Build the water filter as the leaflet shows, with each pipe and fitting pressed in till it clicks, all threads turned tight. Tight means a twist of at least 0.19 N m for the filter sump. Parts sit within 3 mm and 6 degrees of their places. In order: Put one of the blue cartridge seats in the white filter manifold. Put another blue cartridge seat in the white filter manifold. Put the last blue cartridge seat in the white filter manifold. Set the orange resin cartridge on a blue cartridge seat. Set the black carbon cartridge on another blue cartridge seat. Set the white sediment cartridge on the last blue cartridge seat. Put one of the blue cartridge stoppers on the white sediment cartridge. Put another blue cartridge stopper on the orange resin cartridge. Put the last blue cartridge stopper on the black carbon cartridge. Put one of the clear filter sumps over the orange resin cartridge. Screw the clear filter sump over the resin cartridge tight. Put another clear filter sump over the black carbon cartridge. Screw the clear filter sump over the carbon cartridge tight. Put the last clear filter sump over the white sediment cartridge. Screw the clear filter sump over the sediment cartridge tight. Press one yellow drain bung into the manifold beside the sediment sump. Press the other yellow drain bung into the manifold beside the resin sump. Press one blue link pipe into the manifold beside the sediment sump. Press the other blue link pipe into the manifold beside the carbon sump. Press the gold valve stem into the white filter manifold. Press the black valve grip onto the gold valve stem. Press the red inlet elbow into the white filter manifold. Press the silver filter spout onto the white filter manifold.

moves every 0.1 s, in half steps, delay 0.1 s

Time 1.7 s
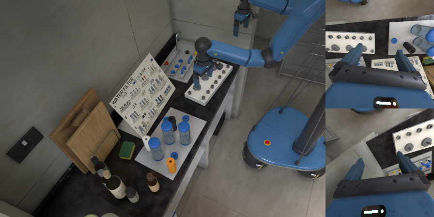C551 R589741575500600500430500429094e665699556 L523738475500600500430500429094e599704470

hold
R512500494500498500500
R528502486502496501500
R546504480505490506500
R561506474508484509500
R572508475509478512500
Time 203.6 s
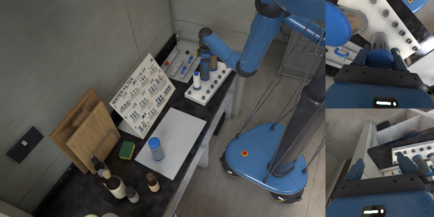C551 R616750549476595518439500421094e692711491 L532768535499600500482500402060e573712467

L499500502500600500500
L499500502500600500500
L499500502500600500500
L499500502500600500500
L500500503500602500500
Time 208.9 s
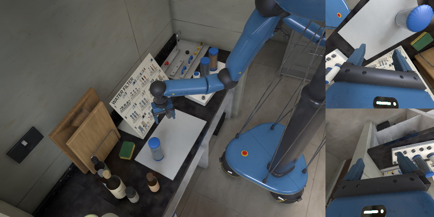C551 R616750550476595518439500421094e692711491 L469755429501600501404501472078e546706446

L451504414497472500500
L458504424497474500500
L467510441499480502500
L475514458499486502500
L487512477
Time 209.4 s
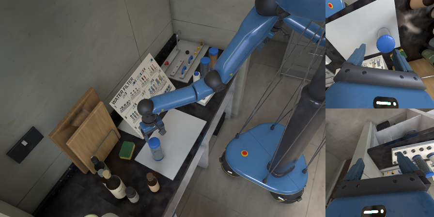C551 R616750549476595518439500421094e692711491 L457757407501600501414501449078e532696435

L495506494
hold
hold
hold
hold
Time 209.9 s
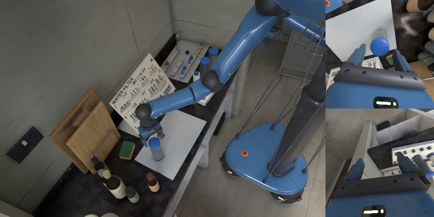C551 R616750550476595518439500421094e692711491 L456759404500600500415500447078e530694434

L500508500
L499518502
L499526502
L500532500
L500538500
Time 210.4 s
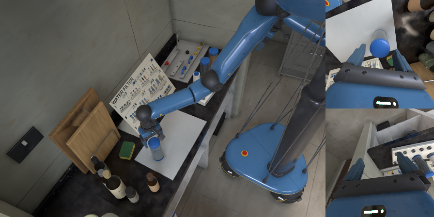C551 R616750549476595518439500421094e692711491 L455762404500600500415500447078e529694433

L500540500
L500538500
L500534500
L500526500
L502518501
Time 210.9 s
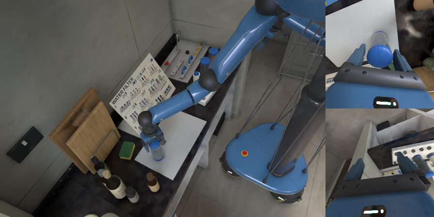C551 R616750549476595518439500421094e692711491 L455773404500600500415500447078e526692432

L500510500
L500502500
hold
L500498500500498500460
L500500500500498500460
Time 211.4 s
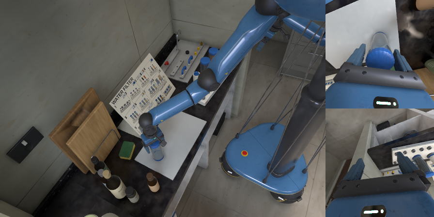C551 R616750550476595518439500421094e692711491 L455776404500600500415500447078e526691432

L500500500500500500460
hold
hold
L500498500500500500460
L500498500500500500490
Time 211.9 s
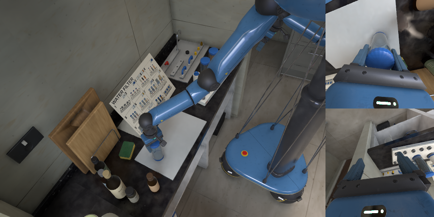C551 R616750550476595518439500421094e692711491 L455776404500600500416500446060e526691432

L500498500500500500490
L501498498500500500490
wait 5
L500486500
L500472503
L507468513502500501500
L518468526502498501500
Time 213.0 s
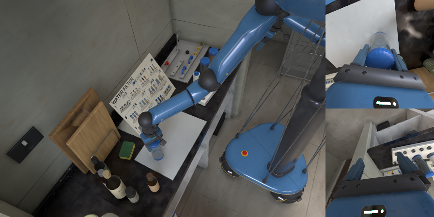C551 R616750549477595518439500421094e692711491 L455773404500600500416500446060e527692433

L528470545503496502500
L539470561506496502500
L548468572506496502500
L551464580506494502500
L553464584508494503500
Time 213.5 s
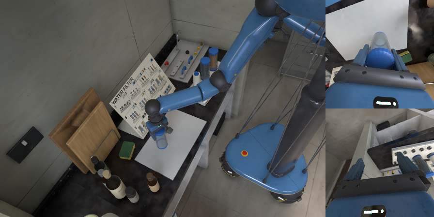C551 R616750549477595518439500421094e692711491 L464764417497600503417500444060e541703441

L555464586508494503500
L555464586508494503500
L553464584506494502500
L553466584506494502500
L553466584505494504500
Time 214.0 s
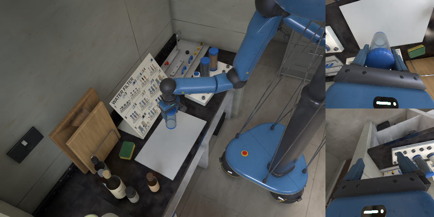C551 R616750550477595518439500421094e692711491 L479754440493599508421500439060e560711450

L553464584506494505500
L555464586508494503500
L555464586506494502500
L552464586506494502500
L552464586508494503500
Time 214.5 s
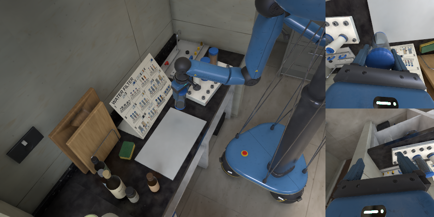C551 R616750550477595518439500421094e692711491 L494744464489599512425499434060e576713454

L553466584506494505500
L553466584506494505500
L552466586508494503500
L552466586506494502500
L552470586505494504500
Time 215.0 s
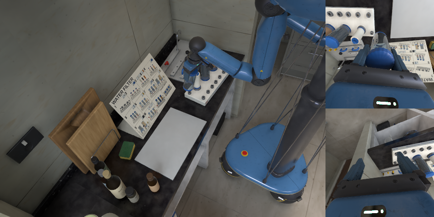C551 R616750550477595518439500421094e692711491 L507736484484597516429499430060e586713453

L547476582506494505500
L541482575508496503500
L532494560506496502500
L521504544503498502500
L512508524
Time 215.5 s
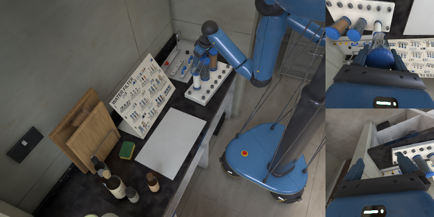C551 R616750550477595518439500421094e692711491 L521729507479596519433500426060e586713450

L504506508
L500504500
hold
hold
hold
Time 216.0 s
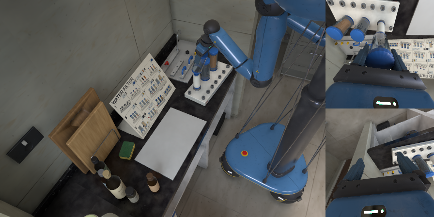C551 R616750550476595518439500421094e692711491 L522731510478596520433500426060e586713450

hold
L499504502
L498512503
L498518503498498499500
L496524505495498496500
L492536507493500492500
L488548509492502491500
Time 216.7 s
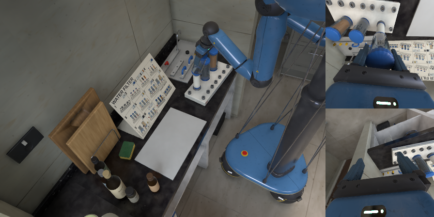C551 R616750550476595518439500421094e692711491 L522734511479596519433500425060e585713450

L487554510489500489500
L486556512488500486500
L487556513487500485500
L489556511487500485500
L490556510488500486500
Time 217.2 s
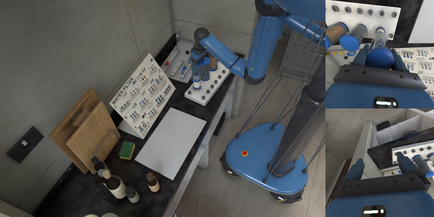C551 R616750550476595518439500421094e692711491 L518750514491599507433500426060e579713456

L492552507490500490500
L498544503
L500536500498500499500
L502528497
L501522498
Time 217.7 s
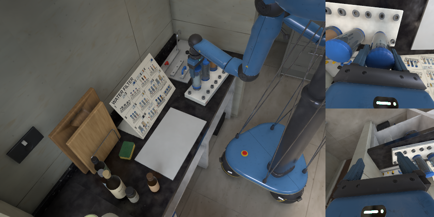C551 R616750550477595518439500421094e692711491 L516764515499600500433499426060e574713460

L500512500
hold
hold
L502502501500540500500
L502502501500580500500
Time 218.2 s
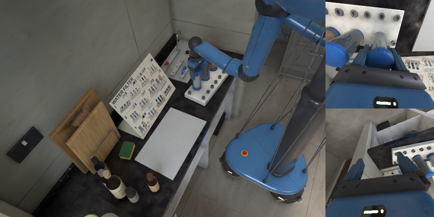C551 R616750549476595518439500421094e692711491 L516766515500600500433500426060e575713460

L502502501500594500500
L502502501500596500500
L500502500500596500500
L499502502500598500500
L499502502500598500500
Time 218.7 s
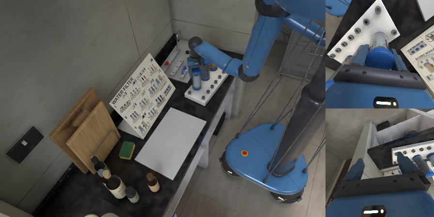C551 R616750549476595518439500421094e692711491 L517767515500600500400500500060e575713460

L499502502500596500500
L499502502500596500500
L499502502500598500500
L499502502500596500500
L499502502500596500500
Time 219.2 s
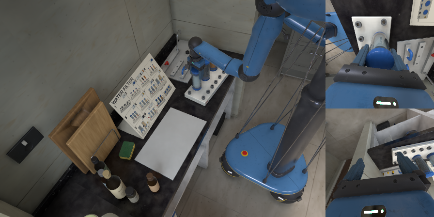C551 R616750549476595518439500421094e692711491 L517767515500600500439500579060e575713460

L499502502500598500500
L499502502500598500500
L499502502500596500500
L499502502500590500500
L498502503500556500500
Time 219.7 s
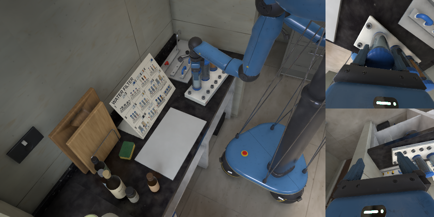C551 R616750549476595518439500421094e692711491 L517767515500600500516500599060e575713460

L498502503500520500500
hold
hold
L498502503500502500511
hold
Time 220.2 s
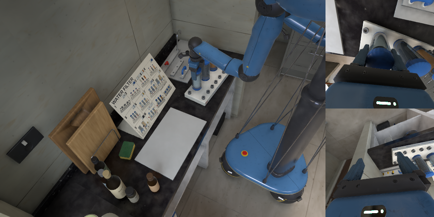C551 R616750549476595518439500421094e692711491 L517767515500600500547500588060e574713460

L498502503500500500500
hold
L500500500500492500500
L501498498500454500500
L503498500500414500500
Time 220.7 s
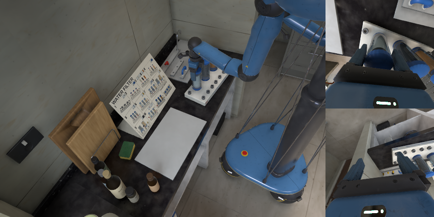C551 R616750550477595518439500421094e692711491 L516767516500600500541500591071e574713461

L501498498500396500500
L500500500500392500500
L500500500500392500500
L500500500500394500500
L500500500500392500500
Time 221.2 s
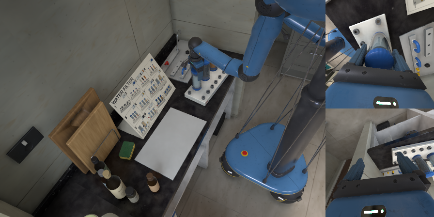C551 R616750550476595518439500421094e692711491 L517767515500600500456500590071e575713460

L500500500500392500500
L500498500500394500500
L500498500500392500500
L500500500500392500500
L500500500501392498500
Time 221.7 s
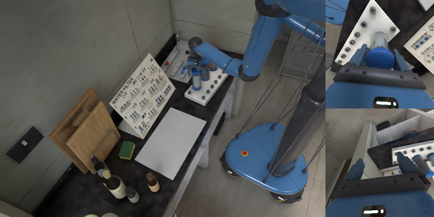C551 R616750550476595518439500421094e692711491 L517767515499600500400499498071e575713460

L501500498501392498500
L501500498500392500500
L500498500500392500500
L500498500500392500500
L500500500500392500500
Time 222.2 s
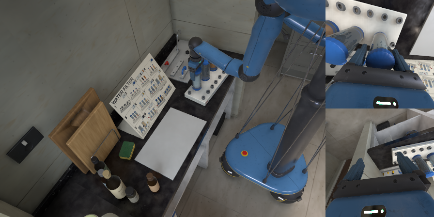C551 R616750550476595518439500421094e692711491 L517767515499600500442500419071e575713460

L500500500500394500500
L500498500500394500500
L500498500500392500500
L500500500500392500500
L501500498500392500500
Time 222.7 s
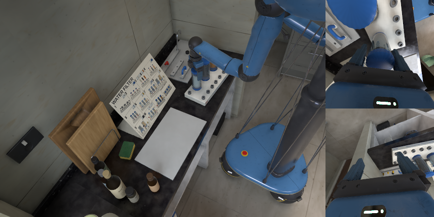C551 R616750550476595518439500421094e692711491 L517767515499600499539500408071e575713460

L501500498500392500500
L501500498501392498500
L500498500501392498500
L500498500500392500500
L500500500500392500500
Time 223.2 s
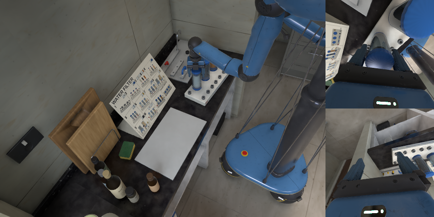C551 R616750550476595518439500421094e692711491 L517767515501600500600499497071e574713460

L500500500500400500500
L500500500500438500500
hold
L500500500500498500500
hold
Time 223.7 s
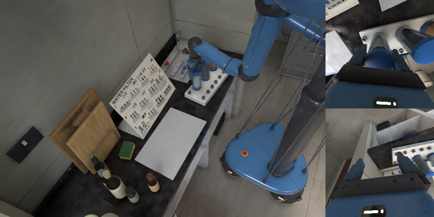C551 R616750550476595518439500421094e692711491 L517767515501600500585499552071e574713460

L500498500500500500481
hold
hold
hold
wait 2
L501500498500508500500
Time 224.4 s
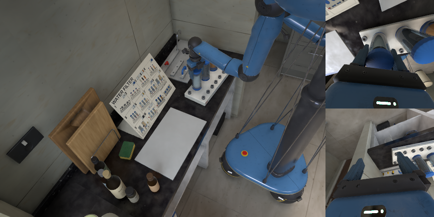C551 R616750550476595518439500421094e692711491 L517767515501600500585499552061e574713460

L501500498500546500500
L501500498500586500500
L501500498500604500500
L500500500500608500500
L500500500500608500500
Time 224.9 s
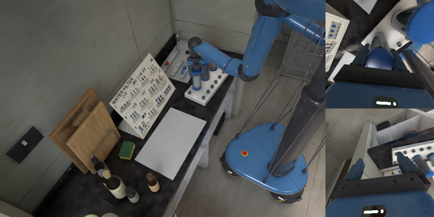C551 R616750550476595518439500421094e692711491 L517767515501600500600499490060e574713460

L500500500500608500500
L500500500502608501500
L500500500502608501500
L500500500502608501500
L500500500502608501500
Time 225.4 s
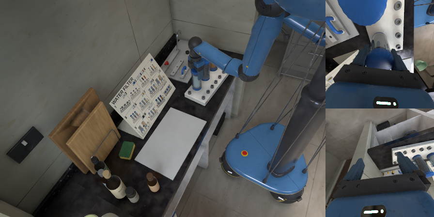C551 R616750550476595518439500421094e692711491 L517767515500600499552499415060e575713460

L500500500502608501500
L500500500502608501500
L499500502502608501500
L499500502502606501500
L499500502503608500500
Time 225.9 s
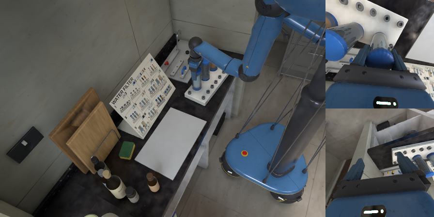C551 R616750549476595518439500421094e692711491 L517767515499600499445499417060e575713460

L499500502501608498500
L500500503501608498500
L502500501501608498500
L502500501501608498500
L502500501501608498500
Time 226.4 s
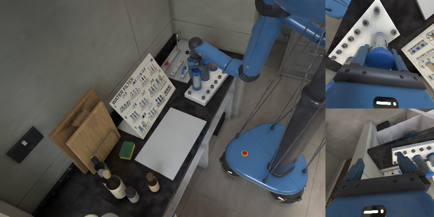C551 R616750549476595518439500421094e692711491 L517767515499600500400499505060e575713460

L502500501501608498500
L502500501501606498500
L502500501501608498500
L502500501500608500500
L502500501500608500500
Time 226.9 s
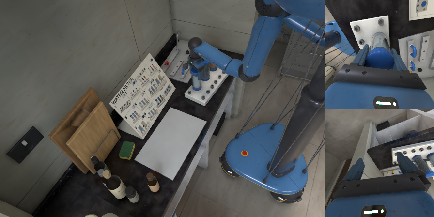C551 R616750549476595518439500421094e692711491 L517767515500600501452499588060e575713460

L502500501500608500500
L502500501500608500500
L503500500500600500500
L503500500500564500500
hold
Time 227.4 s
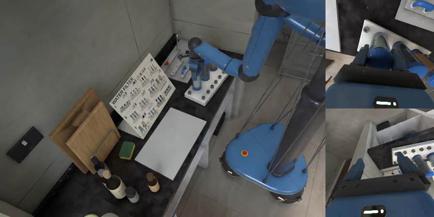C551 R616750550477595518439500421094e692711491 L517767515500600500544499590060e575713460

hold
hold
L501500498500500500511
hold
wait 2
L500500500
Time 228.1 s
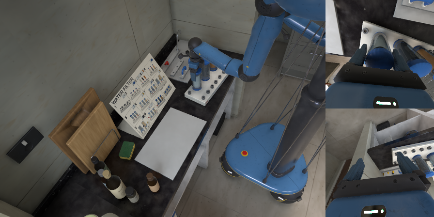C551 R616750550476595518439500421094e692711491 L517767515501600500548499588071e575713460

hold
L499500502500474500500
L499498502500432500500
L500498500500402500500
L501500498500394500500
L500500500500392500500
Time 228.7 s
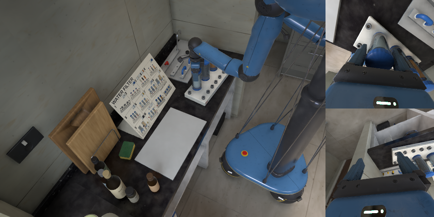C551 R616750550476595518439500421094e692711491 L517767515500600501516499599071e575713460

L500500500500392500500
L500500500500392500500
L500500500500392500500
L500498500501392498500
L500498500501392498500
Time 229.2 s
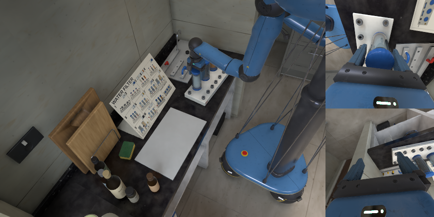C551 R616750550476595518439500421094e692711491 L517768515499600501417499556071e575713460

L500500500498392499500
L500500500498392499500
L500500500500392500500
L500500500500392500500
L500500500500394500500
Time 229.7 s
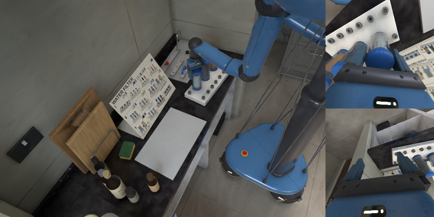C551 R616750550476595518439500421094e692711491 L517767515500600500409500458071e575713460

L500498500500394500500
L500498500500392500500
L500500500500392500500
L501500498500392500500
L501500498500392500500
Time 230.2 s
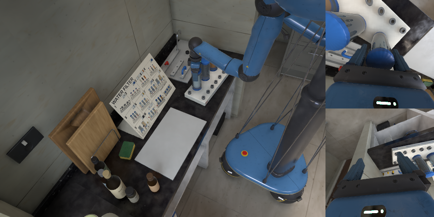C551 R616750550476595518439500421094e692711491 L517767515500600500489499401071e575713460

L500500500500392500500
L500500500500392500500
L500498500500392500500
L500498500500392500500
L500500500500392500500
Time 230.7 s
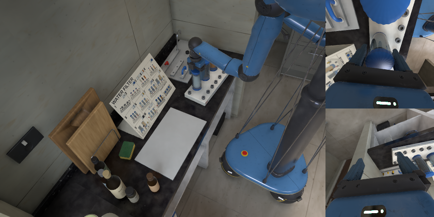C551 R616750550476595518439500421094e692711491 L517767515500600499579499439071e574713460

L501500498500392500500
L500500500500394500500
L500500500500394500500
L500500500500416500500
L500498500500460500500
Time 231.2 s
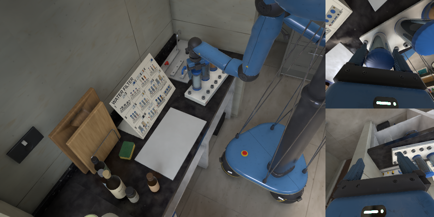C551 R616750550476595518439500421094e692711491 L517768515501600499596499526071e574713460

hold
hold
hold
L503500500500500500481
hold
hold
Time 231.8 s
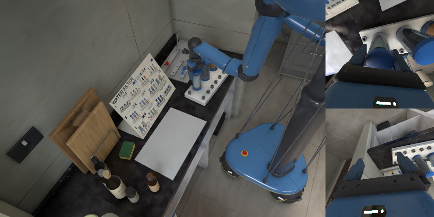C551 R616750550476595518439500421094e692711491 L517767515501600500585499552071e574713460

hold
hold
hold
L500500500500524500500
L500500500500568500490
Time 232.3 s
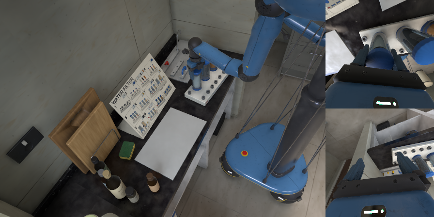C551 R616750550476595518439500421094e692711491 L517767515501600500586500550060e574713460

L500500500500598500500
L500500500500608500500
L500500500500608500500
L502500501500608500500
L502500501500608500500
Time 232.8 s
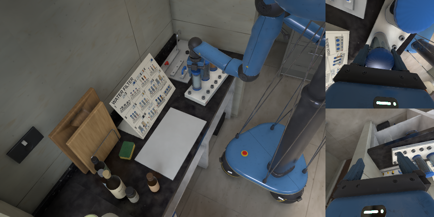C551 R616750550476595518439500421094e692711491 L517768515500600499592500461060e574713460

L502500501500608500500
L502500501500608500500
L502500501500608500500
L502500501500608500500
L502500501500608500500
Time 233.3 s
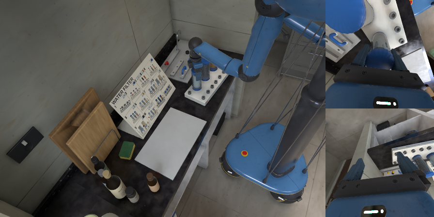C551 R616750549477595518439500421094e692711491 L517768515499600499524499403060e575713460

L502500501500608500500
L502500501500608500500
L502500501500606500500
L502500501500608500500
L502500501500608500500
